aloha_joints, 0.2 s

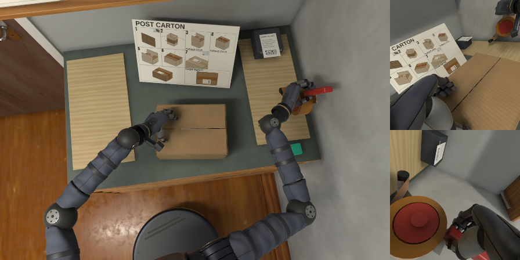R joints -16 68 22 91 -12 -64 8, 405 -800 1024, -28 -93 -24, 93 -32 15, 16, tips 17 31 124, 21 63 124, 4 61 125, -12 61 120, -27 59 109. L joints 82 -9 -86 60 85 -45 22, 532 -269 958, -22 -27 -94, -63 77 -7, 77, tips 18 0 124, 21 -91 126, 4 -91 125, -12 -92 121, -28 -94 108. Torso joints 673. Base. Camera 263 -237 2034, 20 -11 -97, -45 -89 0
[1.429, -0.155, -1.505, 1.051, 1.481, -0.791, 0.390, 0.80, 0.018, 0.000, 0.124, 0.021, -0.091, 0.126, 0.004, -0.091, 0.125, -0.012, -0.092, 0.121, -0.028, -0.094, 0.108, -0.287, 1.184, 0.378, 1.594, -0.214, -1.120, 0.135, 0.16, 0.017, 0.031, 0.124, 0.021, 0.063, 0.124, 0.004, 0.061, 0.125, -0.012, 0.061, 0.120, -0.027, 0.059, 0.109, 0.673, 0.000, 0.000, 0.000]

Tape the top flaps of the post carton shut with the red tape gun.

[1.418, -0.160, -1.507, 1.040, 1.486, -0.789, 0.374, 0.76, 0.015, -0.003, 0.124, 0.021, -0.091, 0.126, 0.004, -0.091, 0.125, -0.012, -0.093, 0.121, -0.028, -0.094, 0.107, -0.449, 1.201, 0.561, 1.689, -0.146, -1.016, -0.047, 0.01, 0.016, 0.060, 0.112, 0.021, 0.049, 0.119, 0.005, 0.051, 0.120, -0.013, 0.061, 0.120, -0.027, 0.059, 0.109, 0.673, 0.000, 0.000, 0.000]
